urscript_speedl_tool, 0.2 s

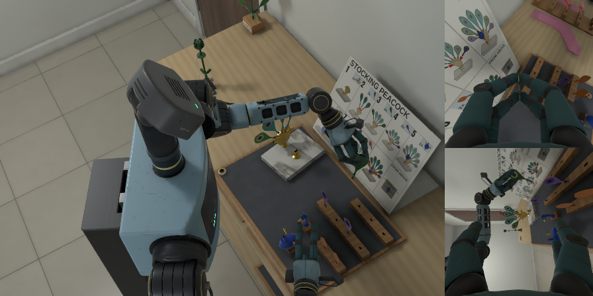R 32 1454 790, 13 20 97, 4 98 -21, 112, tips 19 -66 131, 19 66 131, -19 66 131, -19 -66 131. L 204 1484 1075, 49 75 -44, -54 -13 -83, 0, tips 18 5 130, 19 -7 130, -19 -5 131, -19 8 131. Base. Camera 1669, -11 78 61, 99 14 0

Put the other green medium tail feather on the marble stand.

speedl(in_tool([0.000, 0.000, 0.000, 0.00, 0.00, 0.00]), a=5) # right
rq_move(0) # right
set_thumb([0.000, 0.000, 0.000]) # right
set_index([0.000, 0.000, 0.000]) # right
set_middle([0.000, 0.000, 0.000]) # right
set_ring([0.000, 0.000, 0.000]) # right
speedl(in_tool([-0.049, -0.117, -0.112, 0.35, -0.23, -0.53]), a=5) # left
rq_move(254) # left
set_thumb([0.000, 0.000, 0.000]) # left
set_index([0.000, 0.000, 0.000]) # left
set_middle([0.000, 0.000, 0.000]) # left
set_ring([0.000, 0.000, 0.000]) # left
set_base([0.000, 0.000, 0.00])
